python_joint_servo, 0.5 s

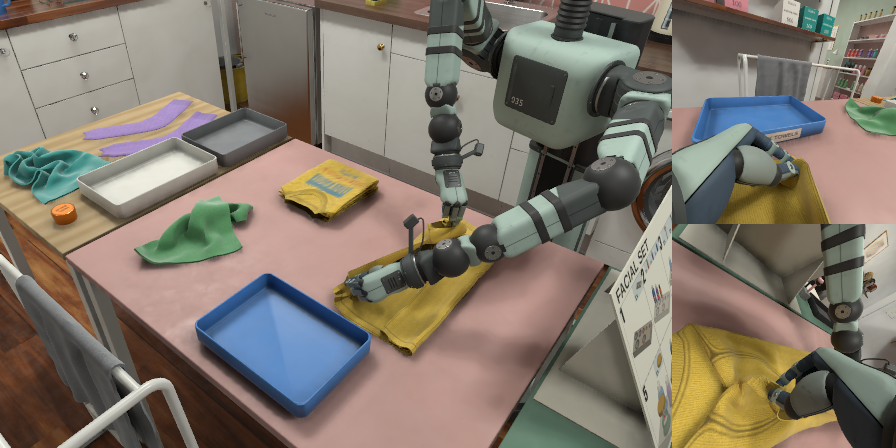R joints 135 -11 28 114 -9 9 -36, 421 67 870, -1 0 -100, 49 87 0, 0, tips 13 33 103, 14 45 103, 5 38 53, -8 36 47. L joints 83 27 63 62 -2 -2 -14, 700 73 842, 15 -81 -57, -98 -20 1, 0, tips 12 -35 105, 13 -46 106, 5 -38 52, -8 -36 47. Torso joints 684. Base. Camera 1157 668 1534, -46 -66 -59, -82 57 0
right.servo_j([2.354, -0.184, 0.485, 1.983, -0.155, 0.152, -0.627])
right.gripper.move(0.000)
right.move_thumb(0.013, 0.033, 0.103)
right.move_index(0.014, 0.045, 0.103)
right.move_middle(0.005, 0.038, 0.053)
right.move_ring(-0.008, 0.036, 0.047)
left.servo_j([1.456, 0.475, 1.105, 1.085, -0.032, -0.035, -0.245])
left.gripper.move(0.000)
left.move_thumb(0.012, -0.035, 0.105)
left.move_index(0.013, -0.046, 0.106)
left.move_middle(0.005, -0.038, 0.052)
left.move_ring(-0.008, -0.036, 0.047)
torso.move(0.684)
base.move(0.000, 0.000, 0.000)

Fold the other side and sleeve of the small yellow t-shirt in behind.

right.servo_j([2.329, -0.193, 0.481, 1.970, -0.167, 0.153, -0.653])
right.move_thumb(0.018, 0.062, 0.087)
right.move_index(0.020, 0.018, 0.086)
left.servo_j([1.427, 0.489, 1.118, 1.080, -0.077, -0.042, -0.242])
left.move_thumb(0.018, -0.071, 0.082)
left.move_index(0.022, -0.009, 0.082)
